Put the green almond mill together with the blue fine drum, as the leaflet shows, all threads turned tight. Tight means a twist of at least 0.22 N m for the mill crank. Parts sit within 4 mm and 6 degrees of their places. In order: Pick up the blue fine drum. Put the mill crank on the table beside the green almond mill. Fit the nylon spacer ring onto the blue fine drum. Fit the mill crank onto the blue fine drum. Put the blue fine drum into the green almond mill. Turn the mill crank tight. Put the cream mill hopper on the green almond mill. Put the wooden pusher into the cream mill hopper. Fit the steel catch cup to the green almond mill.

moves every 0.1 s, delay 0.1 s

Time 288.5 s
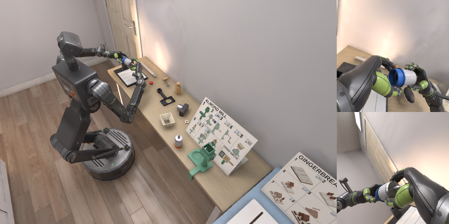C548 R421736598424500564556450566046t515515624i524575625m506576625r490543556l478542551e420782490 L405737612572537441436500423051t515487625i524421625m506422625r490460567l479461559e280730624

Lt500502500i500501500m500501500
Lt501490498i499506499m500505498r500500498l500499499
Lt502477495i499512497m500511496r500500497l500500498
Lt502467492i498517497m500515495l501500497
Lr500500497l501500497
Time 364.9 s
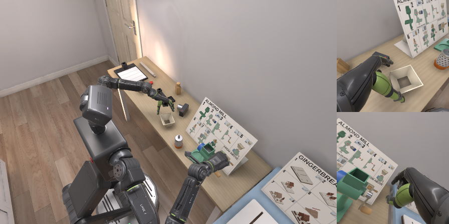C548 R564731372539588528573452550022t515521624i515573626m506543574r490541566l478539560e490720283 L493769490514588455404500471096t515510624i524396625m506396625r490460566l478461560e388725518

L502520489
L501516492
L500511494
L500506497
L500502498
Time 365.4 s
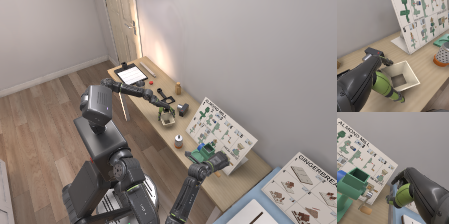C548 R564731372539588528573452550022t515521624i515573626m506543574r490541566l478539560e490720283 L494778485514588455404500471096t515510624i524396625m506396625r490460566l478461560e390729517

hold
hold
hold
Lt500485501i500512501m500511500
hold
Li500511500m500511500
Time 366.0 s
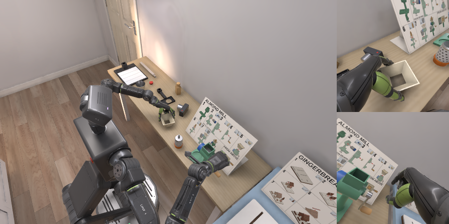C548 R564731372539588528573452550022t515521624i515573626m506543574r490541566l478539560e490720283 L494778485514588455404501471083t515501624i524403626m506404625r490460566l478461560e390729517

Lt500504500i500495500m500511500
Lt501489501i500505501m500504500r500500499l501500499
Lt502474500i499513501m500507499r500500497l501500497
Lt502460497i499519500m500511498
Lt502465497i499517501m500514498r500500497l501500497
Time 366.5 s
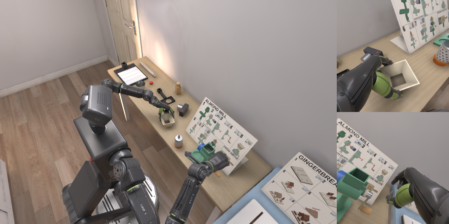C548 R564731372539588528573452550022t515521624i515573626m506543574r490541566l478539560e490720283 L494778485514588455404501471076t515497625i524403625m506408625r490460564l479461557e390729517

L499497501t502466497i499520501m500518498r500500497l501499497
L499494501t502468497i499521501
L500486500r500500497l500500498e502491502
L504475499500499501500r500499497l500500498
L512467498498496504500
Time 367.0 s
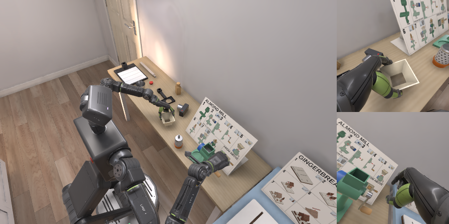C548 R564731372539588528573452550022t515521624i515573626m506543574r490541566l478539560e490720283 L495773485514588455404500471074t515496624i524404625m507409625r490460559l479461554e391725517

L525461495494492507500
L534459492493488509500r500499498l500499499
L539458488494485508500
L538457486496483506500
L535456484498482504500r499499499l500499499e543473488
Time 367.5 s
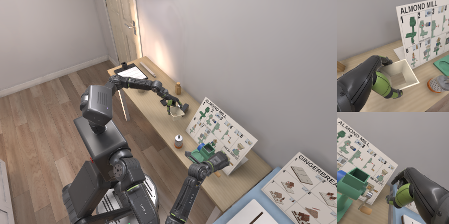C548 R564731372539588528573453550022t515521624i515573626m506543574r490541566l478539560e490720283 L513751480513585449415484450074t515496624i524404625m507409625r490459557l479459552e412717515

L532454482500481502500e541470485
L529453480502480500500e538470482
L527452480504480498500e537466478
L525452479506480497500
L522453480507480497500
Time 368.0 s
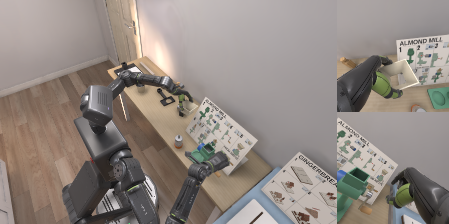C548 R564731372539588528573453550022t515521624i515573626m506543574r490541566l478539560e490721283 L530726470531587461439487422074t515496624i524404625m507409625r490458556l478459551e433699504

L518459482508483496500
L513467486508487496500
L508477491506491497500
L504485495504494498500
L501492499502497499500
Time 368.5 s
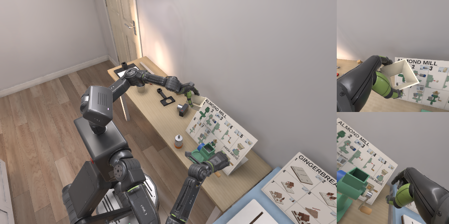C548 R564731372539588528573452550022t515521624i515573626m506543574r490541566l478539560e491720283 L538711463542588479457499410074t515496624i524404625m507409625r490458556l478459551e444688491

hold
hold
L499499500
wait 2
B500501497
B500502487
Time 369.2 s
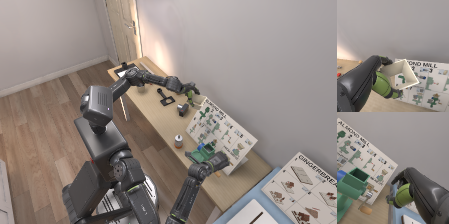C548 R564731372539588528573452550022t515521624i515573626m506543574r490541566l478539560e490720283 L538710463543588480458500409074t515496624i524404625m507409625r490458556l478459551e445688491

B500504472
B500507457
B500509446
B500510437
B500511431
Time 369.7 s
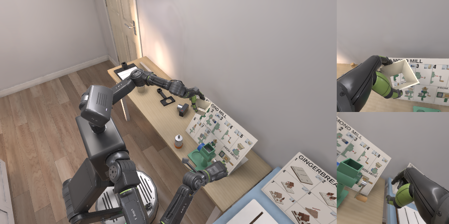C548 R558731353542588522579452539022t515521624i515573626m506543574r490541566l478539560e469720274 L546710447539588474445500416074t515496624i524404625m507409625r490458556l478459551e459688487

B500512427
B500512427
B500511431
B500510438
B501508446
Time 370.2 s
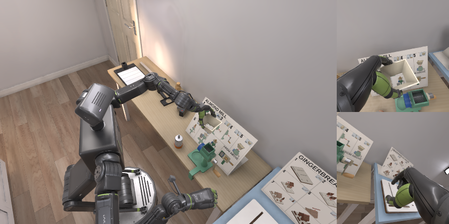C548 R540731320547588510586452516022t515521624i515573626m506543574r490541566l478539560e434720268 L553710415531588465425500434074t515496624i524404625m507409625r490458556l478459551e479688476

B501506457
B500505471
B499503486
hold
hold
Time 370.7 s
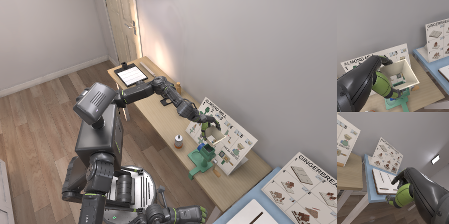C548 R530731308547588505588452506022t515521624i515573626m506543574r490541566l478539560e421720268 L553710400527588461418500443074t515496624i524404625m507409625r490458556l478459551e486688471

hold
L499505500
L497512499501499501500
L497519499502498502500
L497521497502498502500
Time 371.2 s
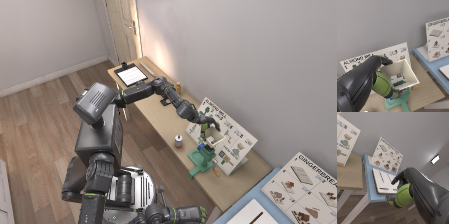C548 R530731308547588505588452506022t515521624i515573626m506543574r490541566l478539560e421720268 L553714400526589462419499442074t515496624i524404625m507409625r490458556l478459551e487690470

L497516498
L497509499501499500500
hold
L499499501
hold
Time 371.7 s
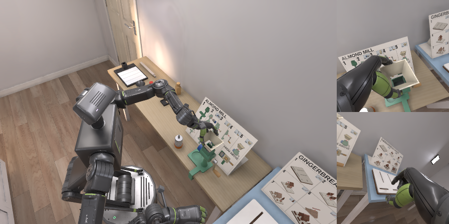C548 R530731308547588505588452506022t515521624i515573626m506543574r490541566l478539560e421720268 L552721399526590465420500440074t515496624i524404625m507409625r490458556l478459551e487692469

hold
hold
L498499501
L498500501
L499502501
L499505501
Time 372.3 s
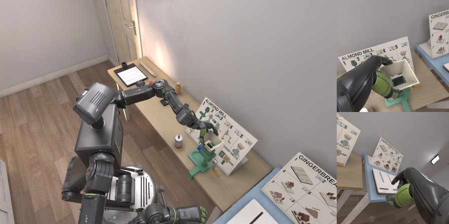C548 R530731308547588505588452506022t515521624i515573626m506543574r490541566l478539560e421720268 L552721399526590465420500440074t515496624i524404625m507409625r490458556l478459551e488692469

L499507501501500500500
L498508501
L498509500
L499509501i499521501r500499499
L499509501
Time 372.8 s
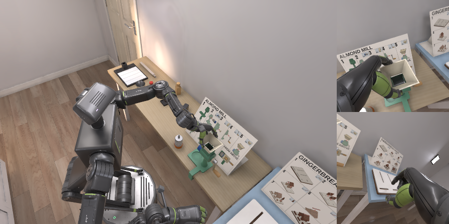C548 R530731308547588505588452506022t515521624i515573626m506543574r490541566l478539560e421720268 L552726399526590466420500440074t515496624i524404625m507409625r490458556l478459551e488695469

L499509501e500502501
L498509501
L498506501
L499504501
hold
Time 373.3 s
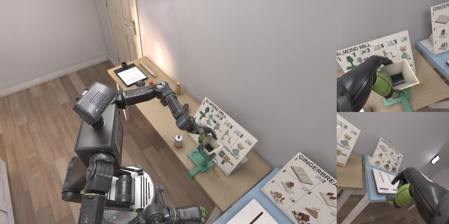C548 R530731308547588505588452506022t515521624i515573626m506543574r490541566l478539560e421720268 L552731399526590466420500440074t515496624i524404625m507409625r490457556l478459551e488696470

hold
Lt501476498i499516501m499513498
Lt500492500i500505501m500505500
Lt500501500i500499500m500499500
Lt500502500i500496500m500496500
Lt500504501i500495500m500495500
Lt501509501i499493500m500487500r500500503l500500503
Lt501512499m500490500r500501504l500501503
Lt500508499i499496499m500494500r500502507l501502506
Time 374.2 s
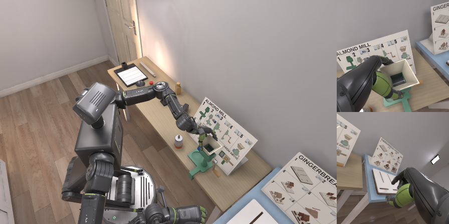C548 R530731308547588505588452506022t515521624i515573626m506543574r490541566l478539560e421720268 L552731399526590466420500440093t515505624i524396625m507399626r490458557l478459552e488697470

Li500501501r500501504
Lt500499500r500500504l500500503
Lr500500504l500500502
L498497502r500500504l500500502
L497494503r500501504
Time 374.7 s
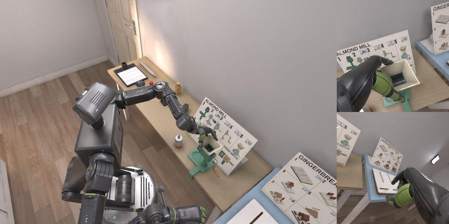C548 R530731308547588505588452506022t515521624i515573626m506543574r490541566l478539560e421720268 L553731399526590466420500440096t515509624i524396625m507396625r490459565l478460558e488696470

L495487505r500501502
L493481508r500501500
L493479509r500500499
L494481508
L496488505
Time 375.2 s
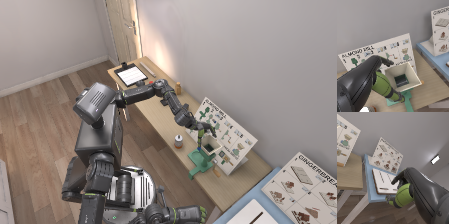C548 R530731308547588505588452506022t515521624i515573626m506543574r490541566l478539560e421720268 L550723402526590466420500440096t515509624i524398626m507396625r490460567l478461559e487693473

L498494502
hold
hold
hold
L497496509500501501500t500492501i500503500m500505500
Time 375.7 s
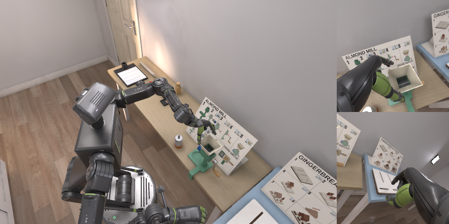C548 R530731308547588505588452506022t515521624i515573626m506543574r490541566l478539560e421720268 L550721403526590466420500440096t515509624i524398626m507396625r490460567l478461559e487692473

L495493519500503502500t500485501i500510500m500511500
L493490535501505503500t500486501m500511500e489495531
L490488548502507504500t500489500m500512500e484495541
L488489557503509505500t500490500i500507499m500512500e479499547
L487493559503510505500t500494500i500510500m500512500e476504547
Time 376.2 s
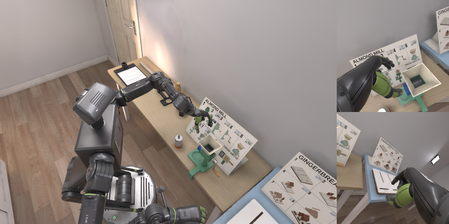C548 R530731308547588505588452506022t515521624i515573626m506543574r490541566l478539560e421720268 L545716423517593466414497449066t515492625i524410626m507412626r490460567l478461559e480691491

L486498560504509505500t500496500i500510500m500505500e474507544
L486500559505509504500t500498500i500504500m500503500e471508542
L485504559505510503500i500500499m500502500r500500499e469509539
L485506559505510502500t500490499i500504500m499507499r500500497l501500499e467509536
L485507559506510502500t500498500i500503500m500502500r500500499l501500500
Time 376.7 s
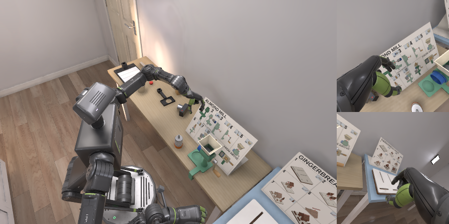C548 R530731308547588505588452506022t515521624i515573626m506543574r490541566l478539560e421720268 L537718455505596473406495465051t515485625i524419625m506421625r490460566l478461559e463695514

L485507558506510502500t500501500i500501500m500499500
L485508558506509501500r500500501
L486509558506509500500
L486508557505509500500
L486508558505509500500
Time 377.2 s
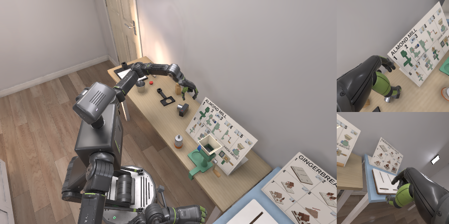C548 R530731308547588505588452506022t515521624i515573626m506543574r490541566l478539560e421720268 L530723487500599483402496482051t515486625i524420625m506420625r490460566l479461559e445702527

L487508558506509500500e469506513
L488509557506509500500e472503510
L489509556505509499500
L490510556504508499500
L491512556504508499500
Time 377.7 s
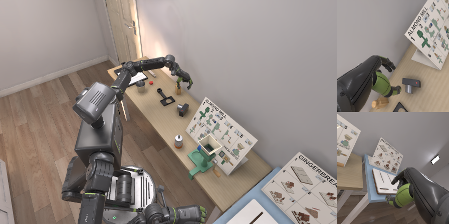C548 R530731308547588505588452506022t515521624i515573626m506543574r490541566l478539560e421720268 L523728518498600493400498498051t515486625i524420625m506420625r490460566l479461559e430705533

L492513556504508499500
L492516555504507499500
L493518554503507499500
L494519552502507499500
L495520549502506499500
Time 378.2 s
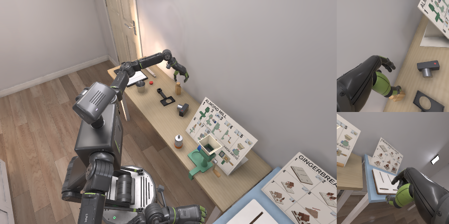C548 R530731309547588505588452506022t515521624i515573626m506543574r490541566l478539560e421720268 L520738548499600498401499512051t515486625i524420625m506420625r490460566l479461559e428707533

L497520542502505499500
L498518536502504499500
L498513526501503500500e515499496
L498508517501502500500
L499503509
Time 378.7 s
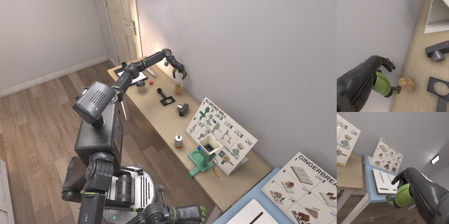C548 R530730309547588505588452506022t515521624i515573626m506543574r490541566l478539560e421720268 L519746566500600499402500519051t515486625i524420625m506420625r490460566l479461559e435708531

L499501504501501500500
hold
hold
hold
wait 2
L500499498
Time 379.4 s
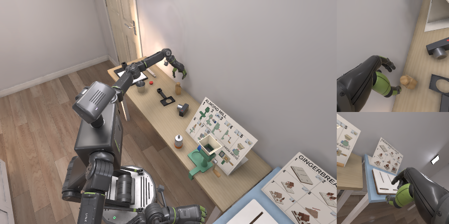C548 R530731309547588505588452506022t515521624i515573626m506543574r490541566l478539560e421720268 L518747567500600500402500520051t515486625i524420625m506420625r490460566l479461559e437708531

hold
hold
hold
L499504499500499499500
L498510498
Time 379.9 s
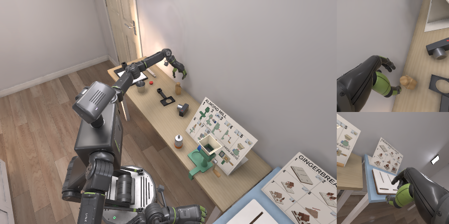C548 R530731309547588505588452506022t515521624i515573626m506543574r490541566l478539560e421720268 L519748566500600500402500519051t515486625i524420625m506420625r490460566l479461559e436709531

L496519498501499499500
L496526498501498499500
L497526498
L499522499
L500513500
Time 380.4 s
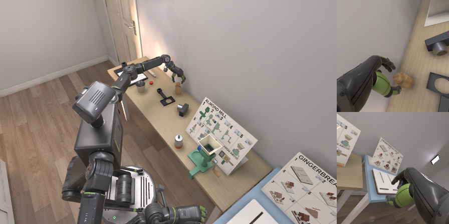C548 R530731309547588505588452506022t515521624i515573626m506543574r490541566l478539560e421720268 L518760566501600501401501517051t515486625i524420625m506420625r490460566l479461559e431713532

L500506500
L500502499
hold
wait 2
Lt500487500i500512500m500512500
hold
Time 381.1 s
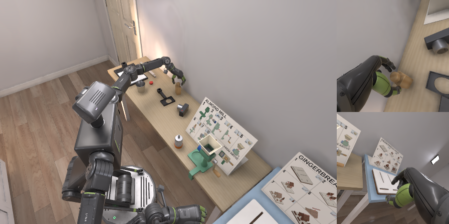C548 R530731309547588505588452506022t515521624i515573626m506543574r490541566l478539560e421720268 L518762566501600501401501517047t515484625i524422625m506422626r490460566l479461559e432714532

Lt500488500i500512500m500512500
Lt500495500m500505500
Lt500493498i499503499m500503498r500500499
Lt501482494i499508497m499508496r500500497l500500498
Lt503471488i498513495m499513494
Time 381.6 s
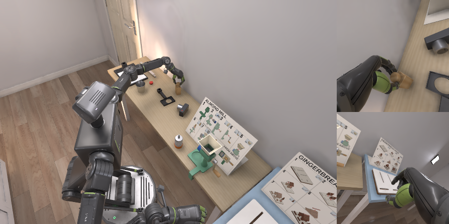C548 R530731309547588505588452506022t515521624i515573626m506543574r490541566l478539560e421720268 L518762566501600501401501517024t515472624i524433625m506433624r490460565l479461559e432714532

Li498514496r500500497l500500497
L499497499t503472489i498516495m500515494r500500497
L499494499i498517495l501499498
L500485498t503474490r500500497l501499498
L500474496t503473489l500499498
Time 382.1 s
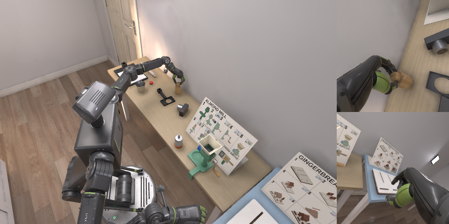C548 R530731309547588505588452506022t515521624i515573626m506543574r490541566l478539560e421720268 L518760566501600501401501517022t515470624i524433625m506434624r490460561l479460555e431713532

L501463488499500500500m499515494r500499497l500500498
L503457476498499500500
L505456465498498500500r500499498l500499498
L506457458497498501500
Re501500500 L507460453497498500500e498489500
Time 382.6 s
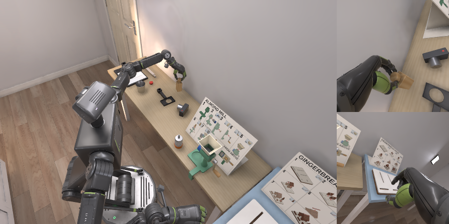C548 R530731309547588505588452506022t515521624i515573626m506543574r490541566l478539560e421720268 L520739552501600498401501515021t515470624i524434625m505434625r490459557l478459552e428708533

L508463450497498500500r500499499l500499499
L507467449497498500500
L508469446496498499500
L508473446496497499500r499499499
L508474444497497499500
